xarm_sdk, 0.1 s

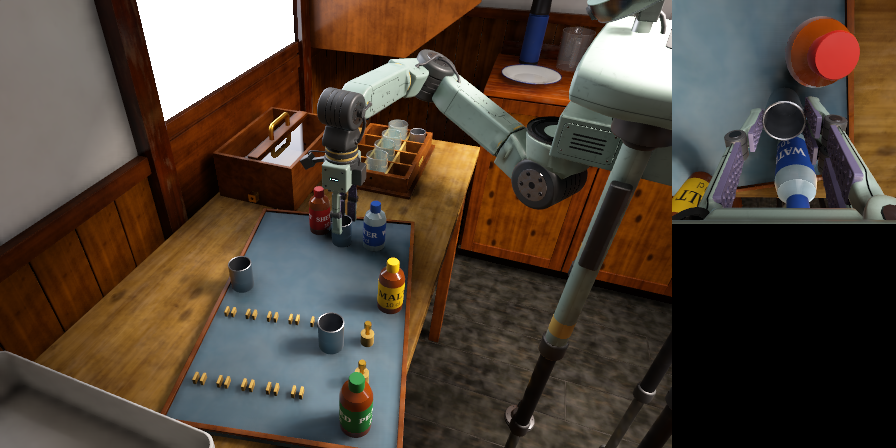R 566 264 73, 0 0 -100, 21 -98 0, 42. Base. Camera 120 952 665, 45 -67 -59, -83 -55 -1
arm.set_servo_cartesian([566.0, 263.9, 72.6, -179.9, 0.1, 12.3])
arm.set_gripper_position(299)
base.move(0.0, 0.0, 0.0)

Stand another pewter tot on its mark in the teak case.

arm.set_servo_cartesian([566.5, 259.5, 84.6, -179.9, 0.0, 12.3])
arm.set_gripper_position(269)
base.move(0.1, -0.1, 0.0)
